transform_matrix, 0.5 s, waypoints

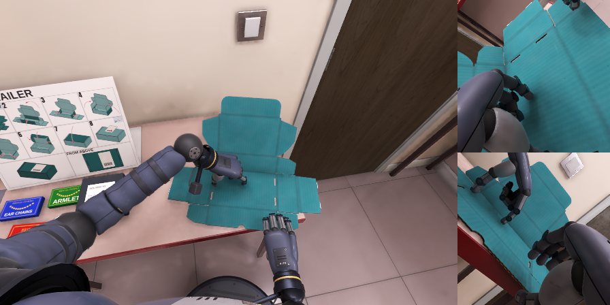R 319 -79 27, 64 -2 -77, 74 30 60, 43, tips 15 18 124, 21 76 125, 4 75 125, -12 76 122, -28 78 109. L 456 59 17, 7 1 -100, -18 98 0, 52, tips 15 -1 124, 15 -92 125, 6 -44 75, -10 -40 66, -21 -39 60. Base. Head 9 54. Camera 118 11 662, 58 9 -81, 15 -99 0
right matrix: -0.221 0.737 0.638 0.319 0.953 0.301 -0.017 -0.079 -0.205 0.605 -0.770 0.027; gripper: 0.043; thumb: 0.015 0.018 0.124; index: 0.021 0.076 0.125; middle: 0.004 0.075 0.125; ring: -0.012 0.076 0.122; little: -0.028 0.078 0.109
left matrix: -0.981 -0.181 0.072 0.456 -0.181 0.983 0.012 0.059 -0.073 -0.002 -0.997 0.017; gripper: 0.052; thumb: 0.015 -0.001 0.124; index: 0.015 -0.092 0.125; middle: 0.006 -0.044 0.075; ring: -0.010 -0.040 0.066; little: -0.021 -0.039 0.060
base: 0.000 0.000 0.000
head: 0.149 0.950

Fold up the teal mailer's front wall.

right matrix: -0.268 0.723 0.637 0.351 0.941 0.337 0.013 -0.077 -0.206 0.603 -0.771 0.011; gripper: 0.042; thumb: 0.015 0.017 0.124; little: -0.028 0.079 0.109
left matrix: -0.981 -0.178 0.071 0.455 -0.178 0.984 0.013 0.060 -0.072 0.000 -0.997 0.004; gripper: 0.050; thumb: 0.014 -0.005 0.125; index: 0.015 -0.096 0.125
